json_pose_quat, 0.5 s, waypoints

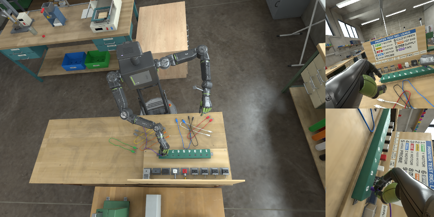R 687 3 73, 59 -56 -59, 70 72 2, 0, tips 16 38 124, 24 50 125, 7 56 126, -10 41 62, -22 40 55. L 500 385 228, 43 -45 -78, -88 0 -48, 13, tips 16 -27 125, 16 -67 126, 7 -43 74, -10 -40 66, -22 -39 59. Base. Camera 1019 145 1492, -46 -3 -89, 23 96 -15
{"right": {"position": [0.687, 0.003, 0.073], "rotation": [0.422, 0.340, 0.824, -0.163], "gripper": 0.000, "thumb": [0.016, 0.038, 0.124], "index": [0.024, 0.050, 0.125], "middle": [0.007, 0.056, 0.126], "ring": [-0.010, 0.041, 0.062], "little": [-0.022, 0.040, 0.055]}, "left": {"position": [0.500, 0.385, 0.228], "rotation": [0.011, -0.625, 0.708, -0.329], "gripper": 0.013, "thumb": [0.016, -0.027, 0.125], "index": [0.016, -0.067, 0.126], "middle": [0.007, -0.043, 0.074], "ring": [-0.010, -0.040, 0.066], "little": [-0.022, -0.039, 0.059]}, "base": [0.000, 0.000, 0.000]}

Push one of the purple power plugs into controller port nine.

{"right": {"position": [0.688, 0.002, 0.074], "rotation": [0.424, 0.340, 0.823, -0.163], "gripper": 0.027, "thumb": [0.015, 0.026, 0.124], "index": [0.023, 0.069, 0.125], "middle": [0.007, 0.068, 0.125], "ring": [-0.009, 0.041, 0.065], "little": [-0.022, 0.040, 0.058]}, "left": {"position": [0.501, 0.385, 0.228], "index": [0.015, -0.066, 0.126], "middle": [0.006, -0.043, 0.074], "little": [-0.021, -0.039, 0.059]}}
